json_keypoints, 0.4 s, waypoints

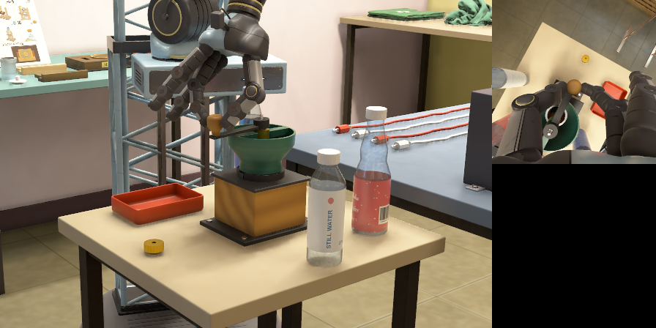R 732 -89 1029, 30 -33 -89, -69 -73 3, 20, tips 0 -23 175, 30 105 172, 0 20 178, -30 103 173. Camera 2004 -420 1318, -92 28 -27, 28 96 1
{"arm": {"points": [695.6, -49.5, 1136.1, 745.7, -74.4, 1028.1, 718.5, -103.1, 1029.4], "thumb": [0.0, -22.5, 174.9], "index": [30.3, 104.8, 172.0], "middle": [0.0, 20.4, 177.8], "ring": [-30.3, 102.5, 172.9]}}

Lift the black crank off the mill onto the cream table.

{"arm": {"points": [695.1, -48.3, 1151.5, 740.2, -78.2, 1043.7, 723.0, -96.5, 1044.5], "thumb": [0.0, 6.0, 161.3], "index": [30.3, 97.8, 174.9], "middle": [0.0, -25.6, 151.7], "ring": [-30.3, 97.7, 174.9]}}
